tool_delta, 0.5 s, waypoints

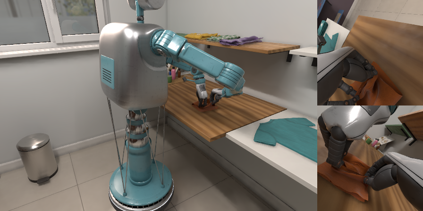R 336 517 1171, -15 93 33, -27 -36 89, 0, tips 17 42 122, 21 55 124, 5 52 123. L 251 516 1134, 4 96 29, -28 -27 92, 0, tips 12 -49 122, 22 -47 124, 4 -49 126. Base. Camera 1328, -1 41 91, 100 2 0

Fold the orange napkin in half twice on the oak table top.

R500500500500500500500t504531483i499480489m500493496 L500496498500500500500t505492494i498506495m500502496 B500500500
